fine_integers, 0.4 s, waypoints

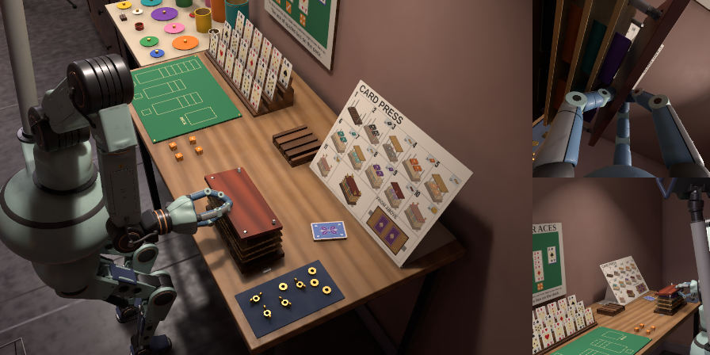R 270 -340 133, 99 1 -14, 14 -5 99, 5, tips 0 -16 146, 7 5 144, -3 6 145. Base. Camera -28 -1146 1079, 32 63 -71, 89 -45 0
26972,-34010,13254,13518,12907,11799,461,0,-1604,14556,682,536,14432,-279,554,14518,0,0,0

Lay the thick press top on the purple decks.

27055,-34088,12593,14979,14238,10649,2996,0,1166,12778,-2312,-1340,11639,2672,-1593,11341,-28,25,0
